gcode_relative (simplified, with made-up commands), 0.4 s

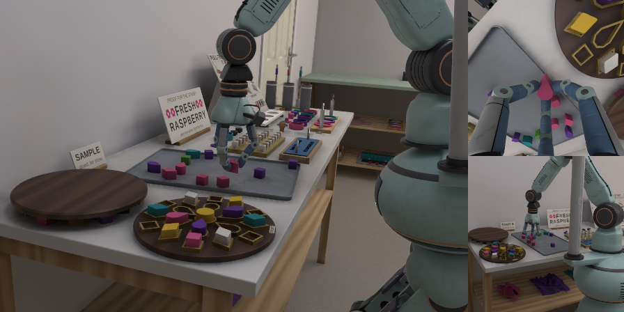R 364 244 78, -1 -1 -100, 84 55 -1, 23, tips 0 -20 146, 16 9 146, -17 10 146. Base. Camera -58 1112 365, 41 -87 -27, -89 -44 5

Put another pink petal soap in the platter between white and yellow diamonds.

G91 G1 X-10.7 Y54.9 Z-1.0 A-0.2 B0.0 C-15.7 S8.4
